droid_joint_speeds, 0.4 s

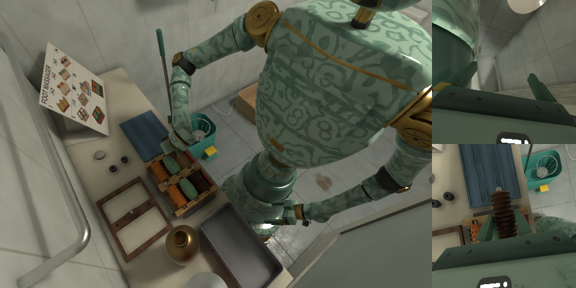R joints 47 44 -75 100 84 -129 16, 387 -324 857, -1 -50 -87, -100 5 -1, 42. L joints -21 19 -27 69 125 -25 -153, 175 135 635, 46 -61 -64, 89 29 36, 110. Torso joints 414. Base. Camera 602 141 1606, -41 -39 -83, -75 66 6

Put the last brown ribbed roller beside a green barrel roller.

[-0.02, -0.32, -0.15, -0.11, 0.10, -0.20, 0.38, 0.74, 0.00, 0.00, 0.00, 0.00, 0.00, 0.00, 0.00, 0.00, 0.000, 0.000, 0.000, 0.000]
